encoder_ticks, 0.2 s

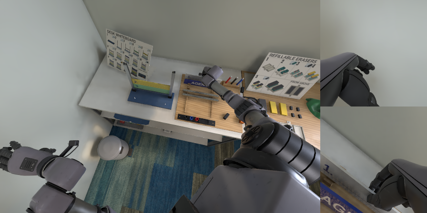R joints -3 46 65 16 -42 55, 389 -718 79, 2 -3 -100, 58 -81 3, 0, tips 15 40 124, 21 55 125, 5 55 125, -11 40 64, -27 38 58. L joints 9 4 132 149 66 -149, 560 273 397, 65 28 -71, -56 -45 -69, 96, tips 15 12 123, 26 -105 124, 5 -106 125, -16 -106 122, -40 -102 103. Torso joints 579. Base. Camera 202 -41 869, 29 -28 -92, -70 -71 0
2012,2573,2792,2235,1567,2678,0,15,40,124,21,55,125,5,55,125,-11,40,64,-27,38,58,2148,2099,3548,3742,2802,352,96,15,12,123,26,-105,124,5,-106,125,-16,-106,122,-40,-102,103,579,0,0,2048

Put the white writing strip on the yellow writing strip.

1969,2623,2880,2266,1514,2719,0,21,78,102,19,35,116,5,38,115,-11,40,61,-27,38,56,2148,2099,3547,3742,2802,352,96,15,12,123,26,-105,124,5,-106,125,-16,-106,122,-40,-102,103,579,0,0,2048
